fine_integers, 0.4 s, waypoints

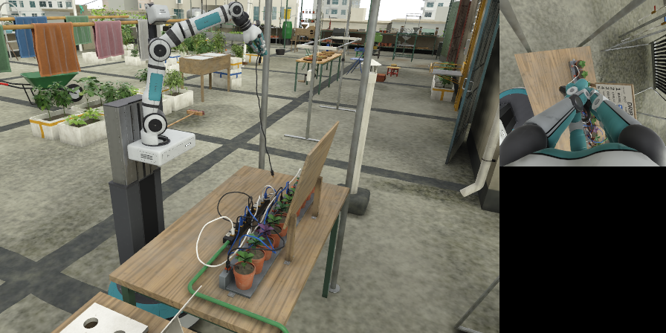R 488 373 760, 46 41 -79, 53 -84 -13, 14, tips 0 11 141, 4 20 144, -12 10 142, -15 -9 145, 3 -4 146. Base. Camera 1231 -1438 983, -37 84 -40, 91 42 3
48834,37288,76031,-26273,-6971,-8359,1385,0,1114,14127,357,1972,14401,-1247,994,14154,-1510,-921,14479,302,-352,14600,0,0,0

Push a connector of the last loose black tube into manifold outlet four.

48998,37031,77124,-26283,-7186,-8555,6724,0,3943,11204,-4933,1614,8618,-2260,-3140,9218,2769,-3760,8780,4841,1894,8677,9,-2,0
